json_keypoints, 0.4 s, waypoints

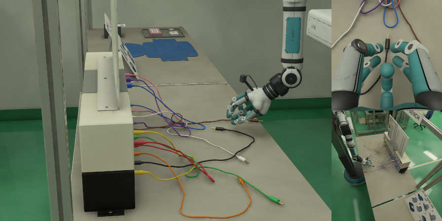R 281 -404 54, 72 -21 -66, -67 -42 -61, 28, tips 0 -24 147, 23 -8 147, 12 16 147, 13 -17 93, -19 -6 147. Base. Camera 728 1259 716, -11 -93 -35, -99 12 0
{"arm": {"points": [193.9, -378.5, 133.1, 296.8, -393.5, 68.7, 264.6, -413.6, 39.6], "thumb": [0.0, -24.3, 146.8], "index": [23.2, -7.6, 147.2], "middle": [11.7, 16.3, 146.7], "ring": [12.8, -17.2, 93.3], "little": [-19.4, -6.1, 146.8]}, "base": [0.0, 0.0, 0.000]}

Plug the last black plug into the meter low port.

{"arm": {"points": [230.6, -382.2, 105.4, 332.1, -405.8, 41.2, 298.4, -423.0, 12.1], "thumb": [0.0, -24.5, 146.9], "index": [23.4, -7.5, 147.1], "middle": [12.2, 15.7, 146.3], "ring": [12.5, -17.3, 93.7], "little": [-19.6, -6.0, 146.8]}}
